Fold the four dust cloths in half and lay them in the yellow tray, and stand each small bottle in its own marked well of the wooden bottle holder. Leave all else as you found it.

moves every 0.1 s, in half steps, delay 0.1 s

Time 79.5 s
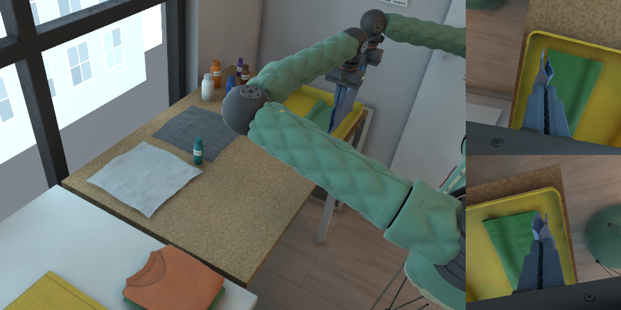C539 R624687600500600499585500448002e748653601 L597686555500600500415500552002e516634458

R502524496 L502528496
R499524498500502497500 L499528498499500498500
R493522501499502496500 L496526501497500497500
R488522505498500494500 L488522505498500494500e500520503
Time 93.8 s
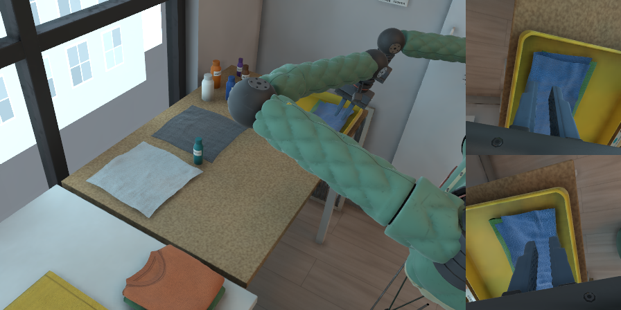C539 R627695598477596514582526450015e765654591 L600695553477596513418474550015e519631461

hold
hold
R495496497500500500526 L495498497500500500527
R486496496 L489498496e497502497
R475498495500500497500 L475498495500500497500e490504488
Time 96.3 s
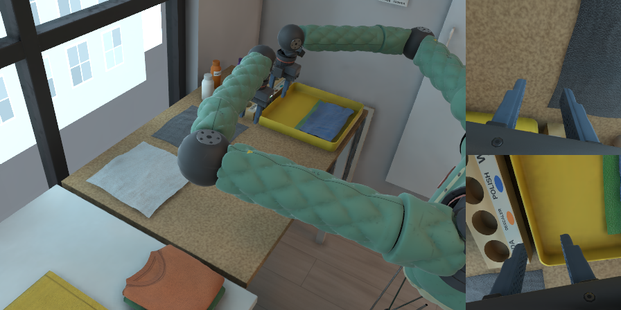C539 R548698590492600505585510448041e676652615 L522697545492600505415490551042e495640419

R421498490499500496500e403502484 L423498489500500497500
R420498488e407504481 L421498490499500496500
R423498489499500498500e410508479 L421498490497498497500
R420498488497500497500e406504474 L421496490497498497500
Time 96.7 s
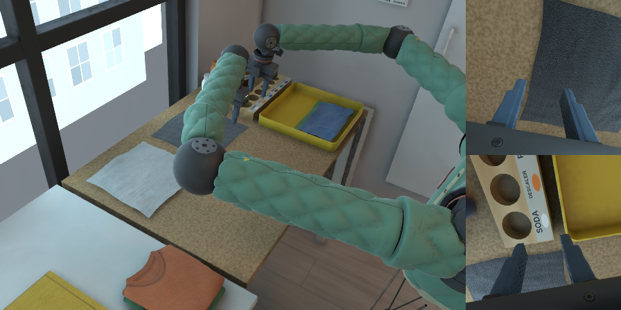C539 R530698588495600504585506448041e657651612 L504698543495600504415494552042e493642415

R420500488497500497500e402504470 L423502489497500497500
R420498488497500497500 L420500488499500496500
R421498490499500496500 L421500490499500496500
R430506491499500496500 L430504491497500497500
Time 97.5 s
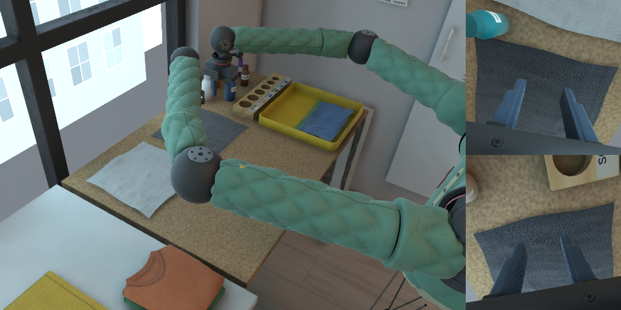C539 R499703585501600500586499448041e625653601 L473703540501600500414501551042e493647414

R499562498 L499560498e504542517
R500554497 L502554499e504540517
R500542497 L500544497e504532517
R500522497 L500524497e506524516
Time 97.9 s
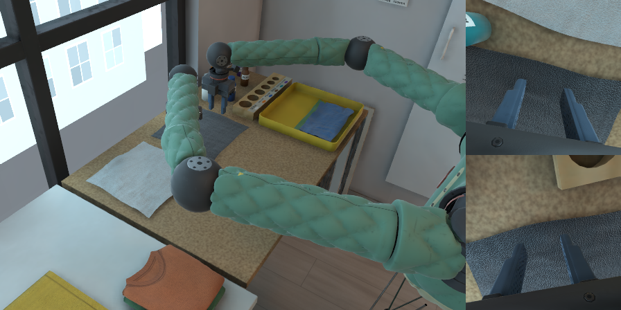C539 R498717584501600500586500448041e624659600 L471717540501600500414501551042e493653414

R503514497 L502514496
L500504497
hold
hold
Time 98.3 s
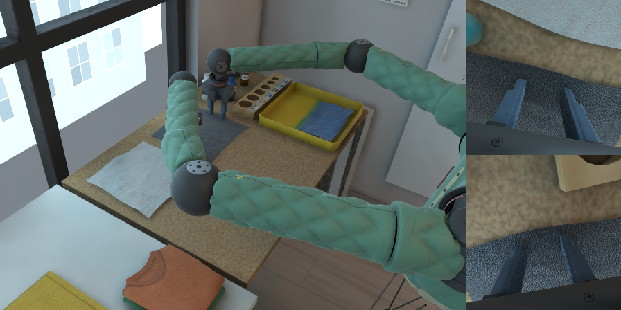C539 R498721584500600500586500448041e624661600 L471721539500600500414500551042e493655414

hold
R499500496500498500500 L503500497
R501506494 L502506496
R501508494498498501500 L502508496
R502508496 L500506497
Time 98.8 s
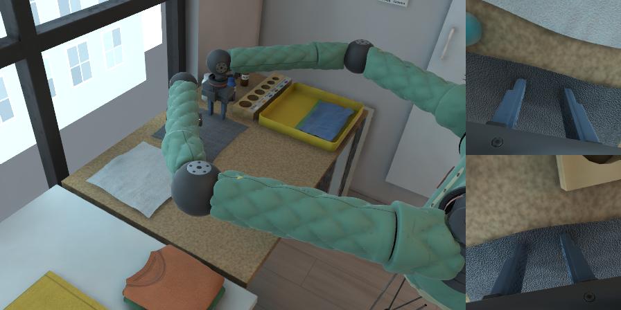C539 R498722584500600500586500449041e623661600 L471722539500600500414500551042e493656414

R502508496500500500500 L502506499
L502506499500500500500
R500506497 L502504499500500500497
L500504497500500500496
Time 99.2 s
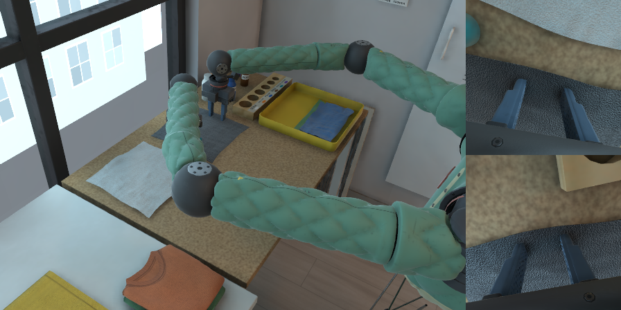C539 R498723584500600500586500449041e624662600 L471723539500600500414500551042e493657414

hold
hold
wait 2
R500506497500500500492 L502504499500500500492
R500504497
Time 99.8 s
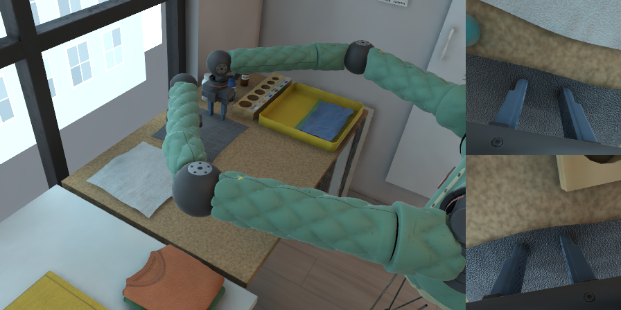C539 R498723584500600500586500449041e623662600 L471723539500600500414500551032e493657414

L500504497500500500492
R502504496500500500492
L502504496502500499492
R502504496500500500492
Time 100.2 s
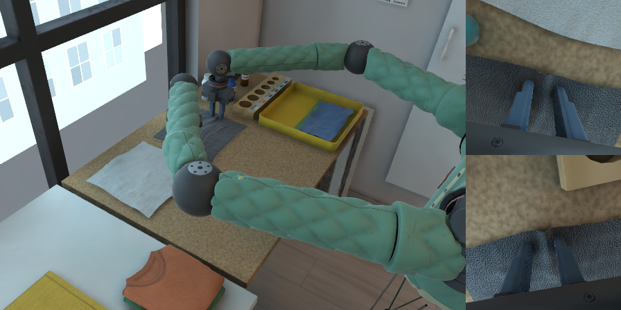C539 R497723584500600500586500449027e623662600 L471723540499600500414500551018e493656415

L502502496500500500492
R500504497500500500492
L502504499500500500496
R500504497500500500495
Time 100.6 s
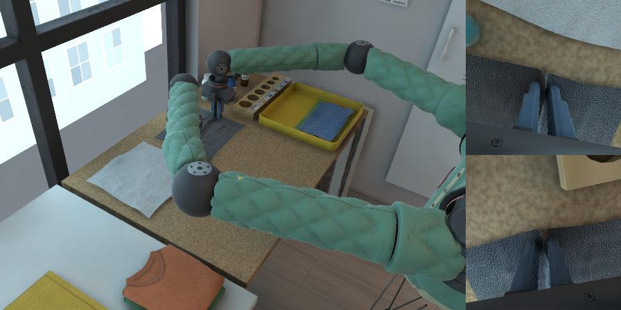C539 R497723584500600500586500449013e623662600 L471723539499600500414499551004e493657414

L500504497500500500497
R502506499498500501497
hold
R502504499500500500497
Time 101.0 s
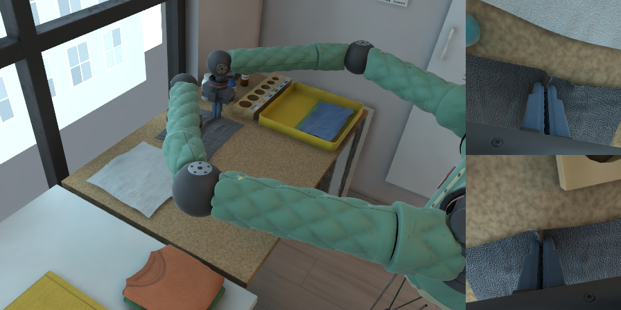C539 R498723584500600500586500449003e624662600 L471723539499600500414500551002e493657415

hold
R500506497
hold
hold
R502504499
hold
hold
L500502497
hold
R502506499 L500504497
hold
R502504499
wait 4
R502502499 L500500497
R502496499 L500494497
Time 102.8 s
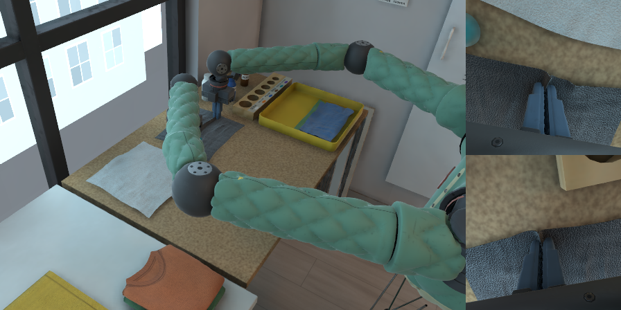C539 R498723584500600500586500450002e624662600 L471723539499600500414500551002e493657415

R502488499 L500486497
R500476497 L500474497
R502462496 L502462496
R502454496 L503454497
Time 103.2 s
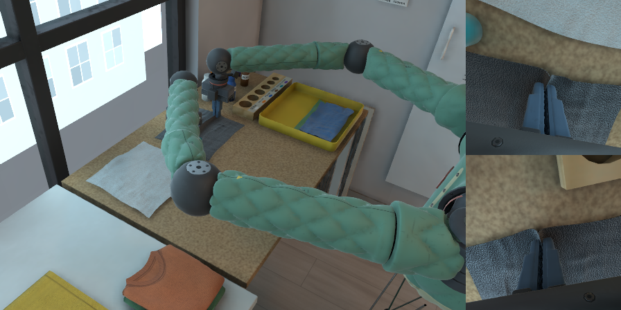C539 R497720584500600500586500449002e624661600 L471720539499600500414500551002e493656414

R503450497 L503452497
R502450499 L500452497
R500452497e481482490 L500452497e506484513
R500452497 L500452497e506482516
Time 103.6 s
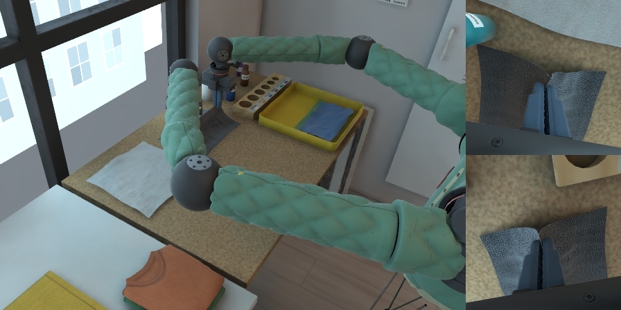C539 R498710584500600500586500449002e624657601 L471710539499600500414499551002e492651414

R500450497 L500450497e506490516
R500450497 L500450497500500497500e506492516
R502452499 L500452497e507486518
R502452499502502499500 L500452497500500500500
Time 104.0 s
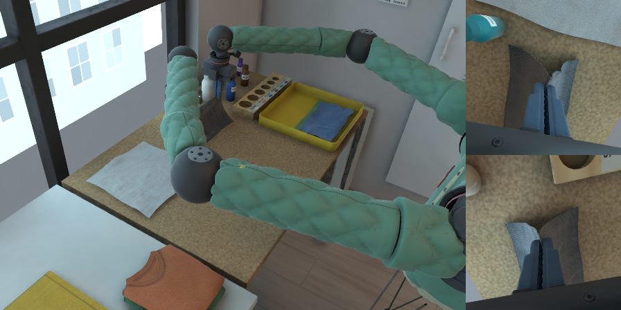C539 R497700584500600500586500449002e624651600 L471699539500600500414500551002e493646414

R500452497 L502452499
R500448497 L500448497
R502452496 L502454496
R502454496e484484490 L500456497
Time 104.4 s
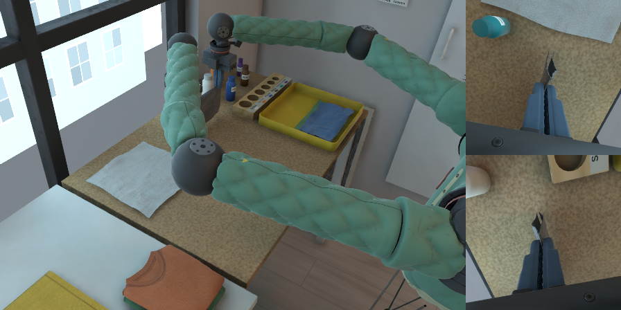C539 R497690584500600500586500449002e623648600 L471689539500600500414500551002e493641414

R500462497 L500462497
R500470497 L500470497
R500482497 L502482496
R500486497 L500486497
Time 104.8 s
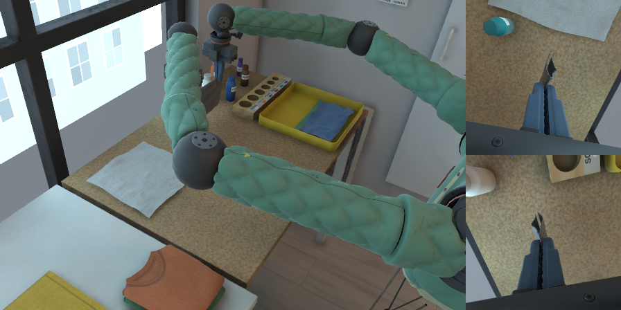C539 R497682584500600500586500449002e623643599 L471682539500600500414500551002e494637414

hold
R503494497
R502496499
hold
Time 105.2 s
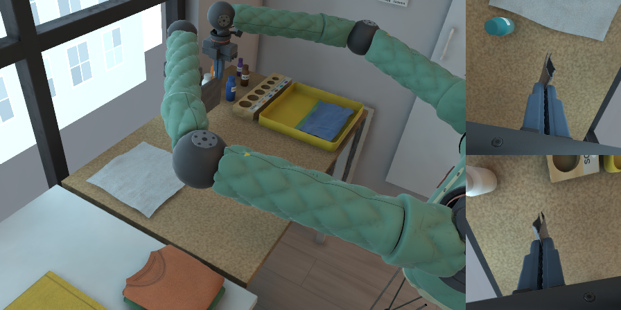C539 R498682584500600500586500449002e623643599 L471681539500600500414500551002e494636414

hold
hold
hold
hold
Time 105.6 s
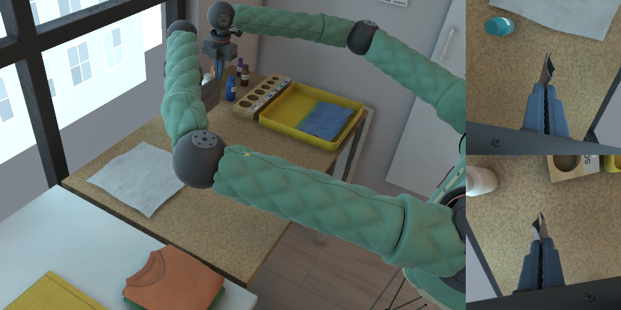C539 R497682584500600500586500449002e623643599 L471681539500600500414500551002e494636414

hold
hold
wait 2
R506496498 L506496498
R514496498 L514496498
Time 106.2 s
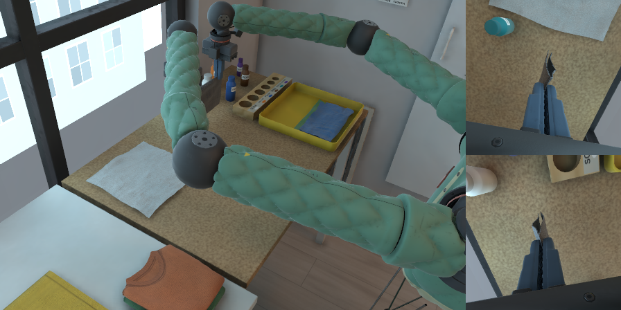C539 R497682584500600500586500449002e623643599 L471681539500600500414500551002e494636414

R527496501 L526496500
R537494503 L535496502
R549494506 L549496506
R560494507 L559494508e507502520
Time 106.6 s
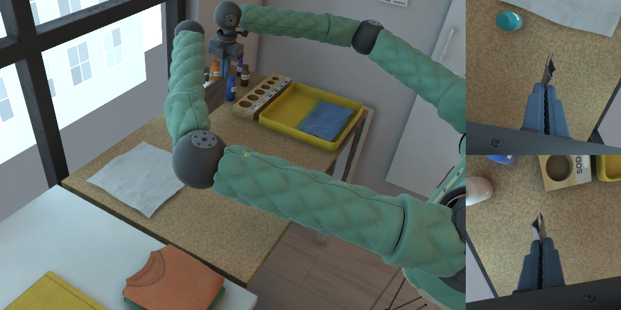C539 R504681585500600500586500449002e627644602 L477681540500600500414500551002e494637414

R570494509e549508522 L567494509
R573492510e548504520 L573494510
R574492511499502498500e552504519 L574494511
R573496512 L571496514502502499500
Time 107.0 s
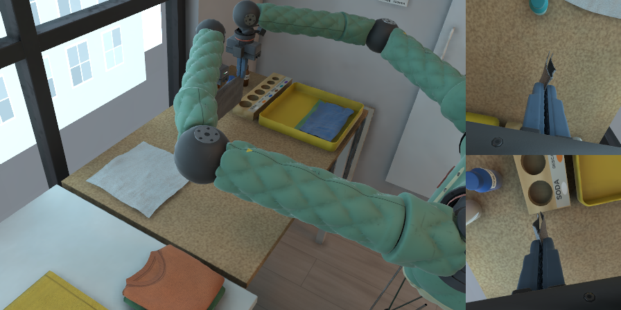C539 R519681587500600500586500449002e641644608 L492681543500600500414500551002e495635416

R569496521 L569496521
R567496528 L567496528
R563498536 L563496536e519504557
R560496544 L560498544e523502562
